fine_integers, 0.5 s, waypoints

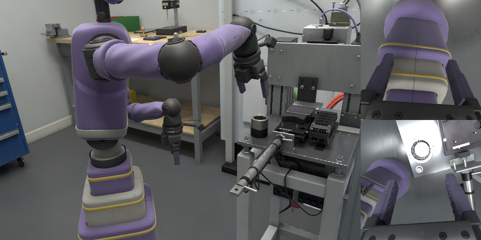R 434 -180 948, 28 21 -94, 59 -81 0, 62. L 227 -2 682, 0 0 -100, 0 -100 0, 68. Camera 113 -941 1210, 14 91 -38, 98 -18 -6
43414,-17982,94809,-28425,-9200,-5060,6156,22663,-230,68238,-31390,-19,49,6800

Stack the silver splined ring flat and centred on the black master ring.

done
